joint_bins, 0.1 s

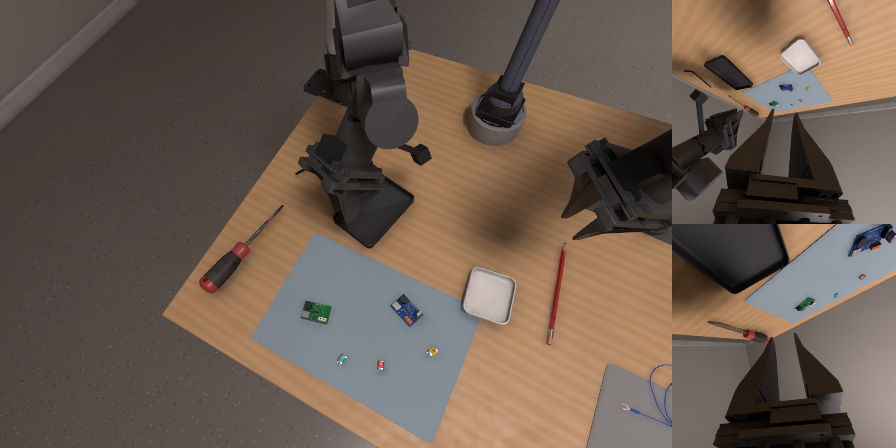R joints 42 -6 120 36 122 56, 353 -116 108, 68 -10 -73, 33 93 17, 26. L joints 28 -25 111 61 78 -12, 265 162 193, 37 -43 -82, 70 71 -5, 26. Camera 569 61 625, -33 -30 -89, -54 84 -9

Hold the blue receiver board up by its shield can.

134 153 102 140 130 132 89 115 121 137 119 109 101 89
